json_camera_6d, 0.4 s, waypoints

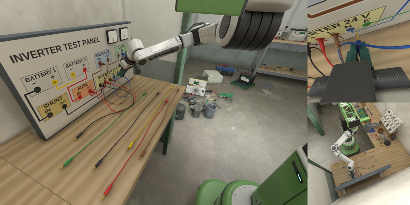R -210 -186 908, -53 48 70, 51 -48 71, 10. Base. Camera 518, 5 -82 -57
{"arm": {"position": [-0.210, -0.186, 0.908], "rotation": [-0.681, -0.732, -0.007, 0.510, -0.481, 0.713], "gripper": 0.010}, "base": [0.000, 0.000, 0.000]}

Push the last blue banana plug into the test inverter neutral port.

{"arm": {"position": [-0.222, -0.169, 0.914], "rotation": [-0.725, -0.685, -0.074, 0.406, -0.512, 0.757], "gripper": 0.000}, "base": [0.000, 0.000, 0.000]}
